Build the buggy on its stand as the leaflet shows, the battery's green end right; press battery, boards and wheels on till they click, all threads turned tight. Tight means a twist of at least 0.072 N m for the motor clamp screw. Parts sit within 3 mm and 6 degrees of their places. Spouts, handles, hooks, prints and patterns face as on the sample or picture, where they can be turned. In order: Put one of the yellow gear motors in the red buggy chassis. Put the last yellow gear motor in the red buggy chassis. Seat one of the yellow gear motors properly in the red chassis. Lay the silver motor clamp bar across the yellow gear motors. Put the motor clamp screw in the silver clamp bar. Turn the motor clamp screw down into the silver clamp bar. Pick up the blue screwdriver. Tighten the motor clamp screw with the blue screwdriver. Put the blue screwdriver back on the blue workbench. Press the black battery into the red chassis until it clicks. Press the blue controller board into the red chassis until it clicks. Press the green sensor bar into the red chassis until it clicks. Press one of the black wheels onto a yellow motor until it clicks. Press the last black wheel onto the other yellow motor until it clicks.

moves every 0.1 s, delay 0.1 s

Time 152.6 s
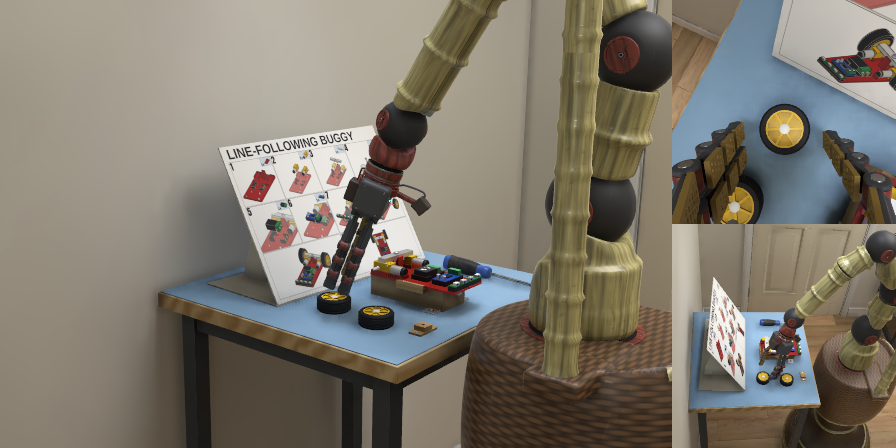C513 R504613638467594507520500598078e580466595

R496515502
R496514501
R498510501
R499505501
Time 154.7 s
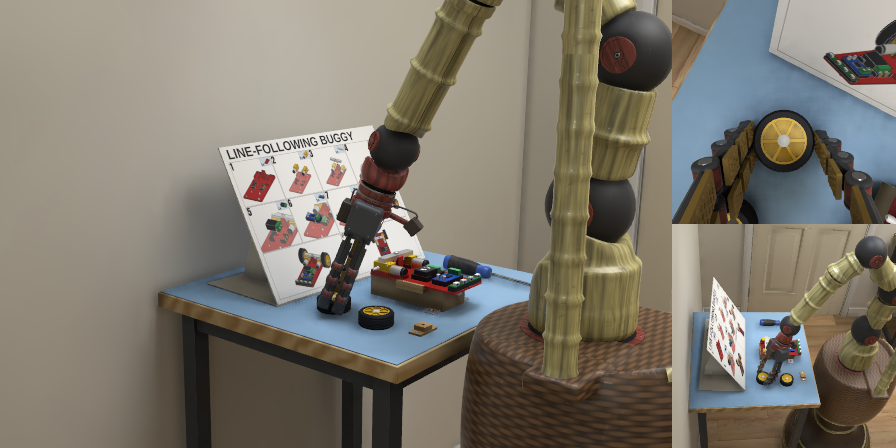C513 R501622638467594507520500598058e573471599

hold
R501495500
R502492500501499499500
R502489501503497497500
R503488501505496494500
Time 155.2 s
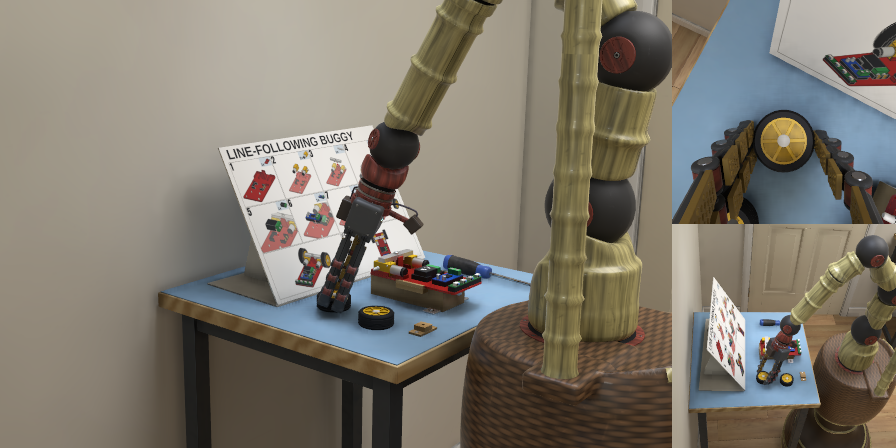C513 R501620638467594507519499598058e574470599

R503491501507495492500
R502495501508494491500
R502496501508494491500
R504495501509492488500
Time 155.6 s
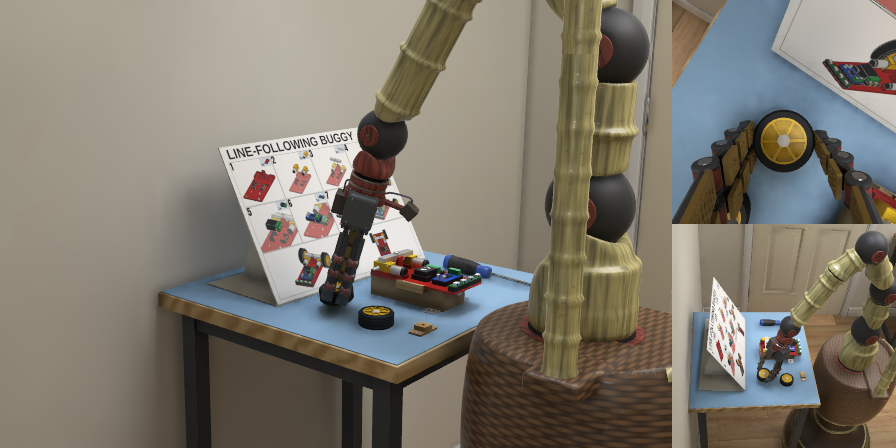C513 R502617639477596514511488599058e570465599

R506495502513488482500
R506495504517485475500
R505495505519483470500
R505495504518483466500
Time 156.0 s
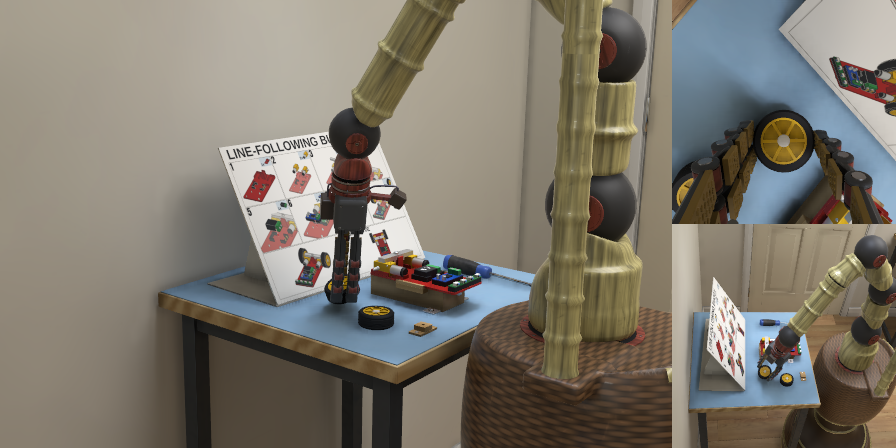C513 R503616639494596527493473596058e564467596

R506496504516483464500
R507496503514484462500
R507496503512486461500
R508497503510488461500
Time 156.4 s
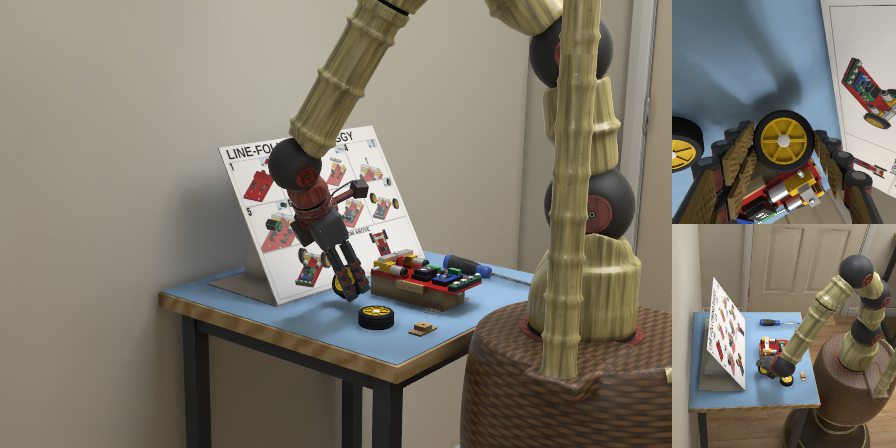C513 R505614641533576556448465578058e542476593

R509498504508490463500
R511499506506493467500
R513499509504496476500
R513499511502498485500
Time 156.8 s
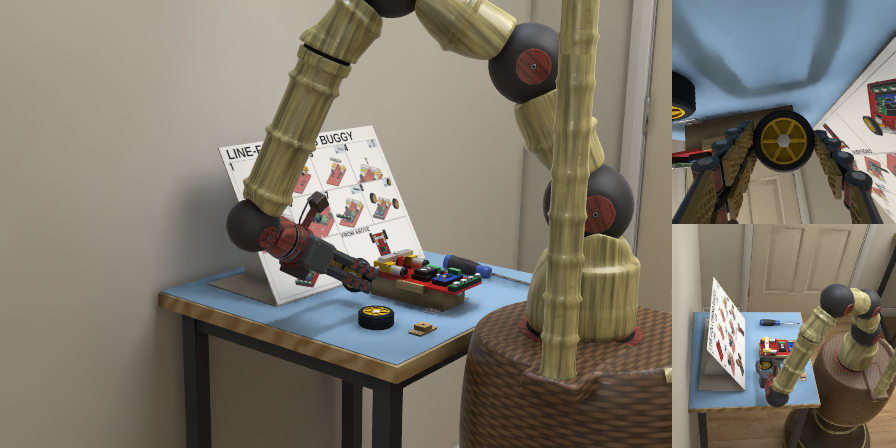C513 R507614643556544570425491565058e520491590

R512499509501500493500
R509499506500500498500
hold
hold
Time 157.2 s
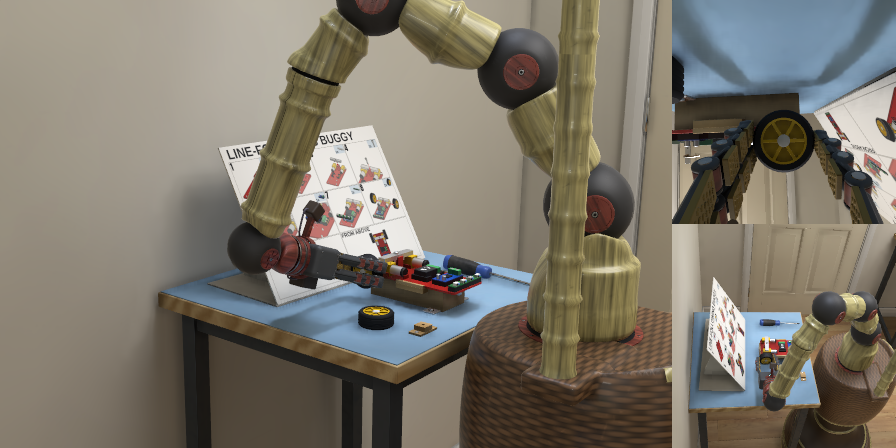C513 R511614647560534572423500564058e516496592

Re500506499
hold
R502498501500500500500
hold
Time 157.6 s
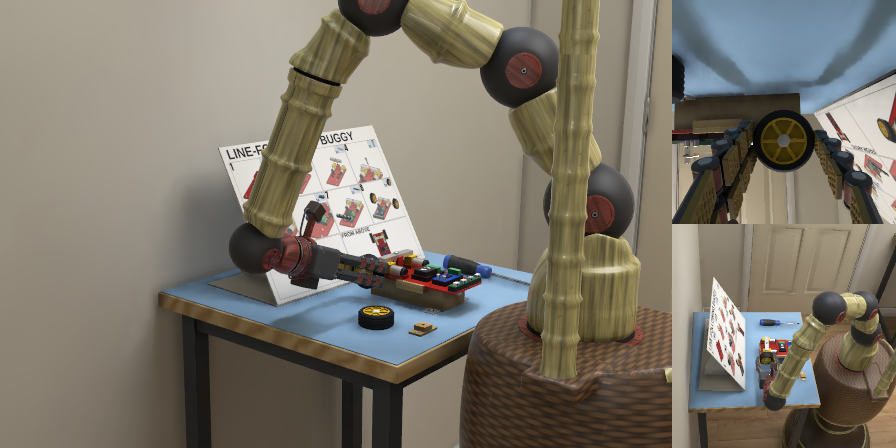C513 R512614647560534572423500564058e517496592

hold
R501499501
R502500502
R503500503
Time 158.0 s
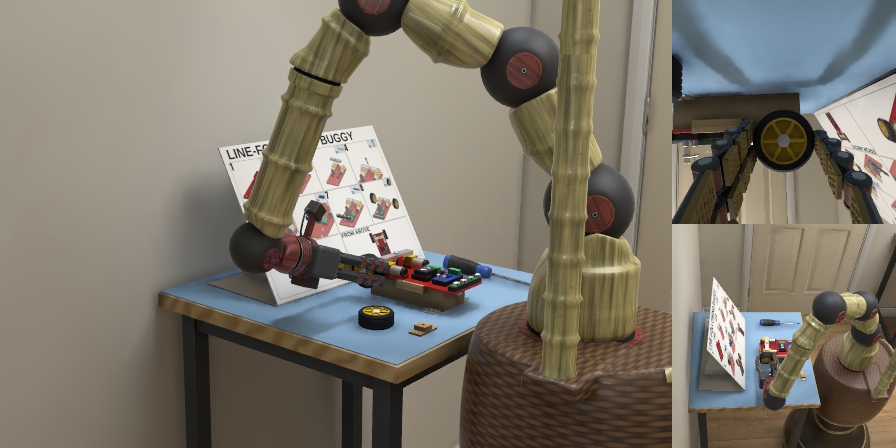C513 R512614647560534572423500564058e517496593

R505499504
R505498504
R505498504
R505499505
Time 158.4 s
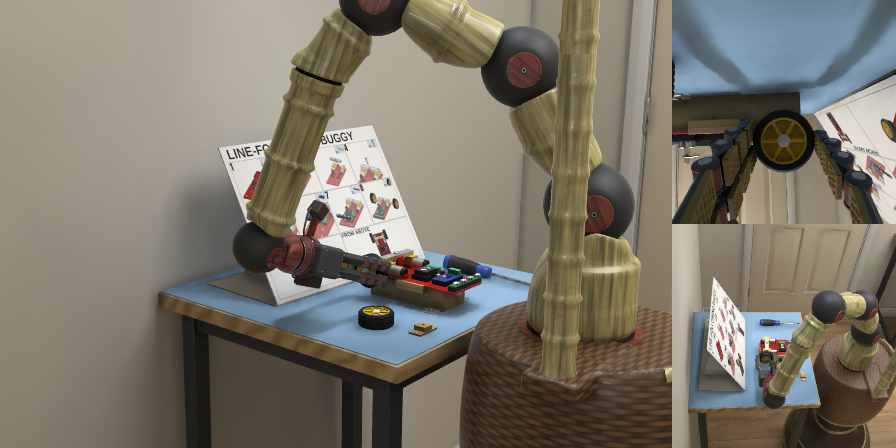C513 R513614649560534572423500564058e517496594

R504499504
hold
R502499502
hold
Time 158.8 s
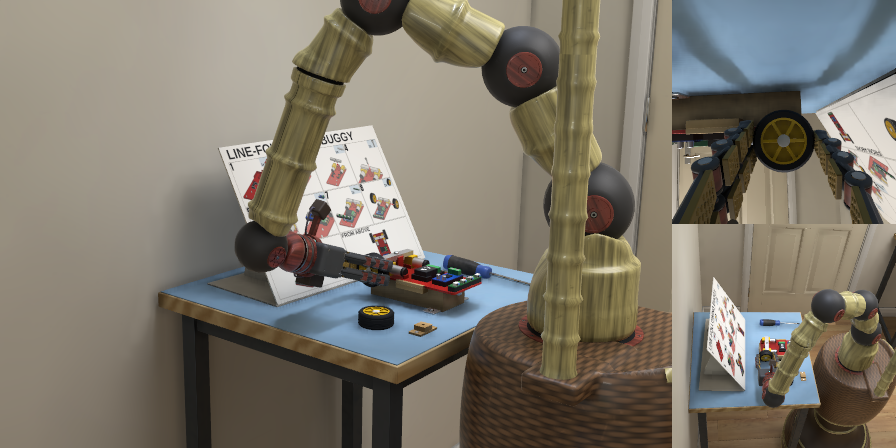C513 R514614650561534572424500565058e517496595

hold
R501499501
R501499500500500500513
hold
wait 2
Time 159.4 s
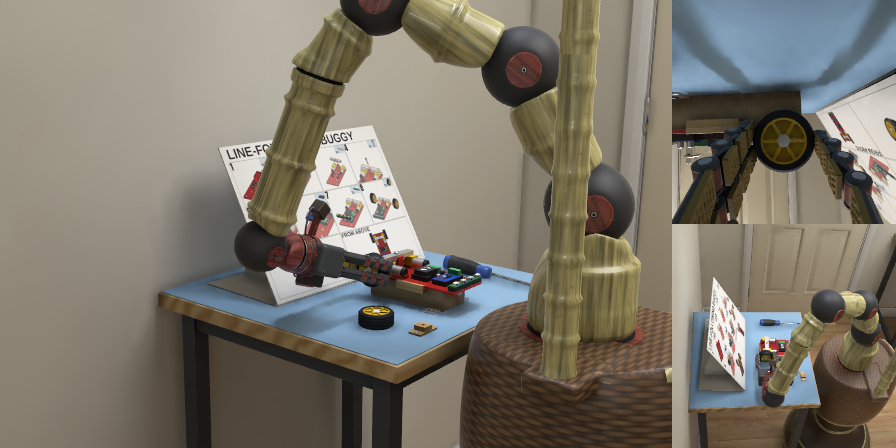C513 R514614650561534572424500565059e517496595

R501498499
hold
hold
hold
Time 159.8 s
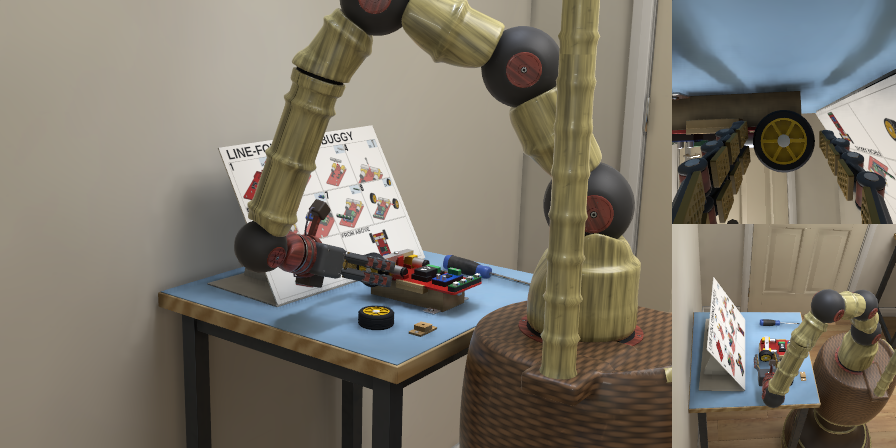C513 R514614650561534572424500565071e517496594

R499497498
R497496495
R494494490500500502500
R492492485501501506506
R495489482501503514500
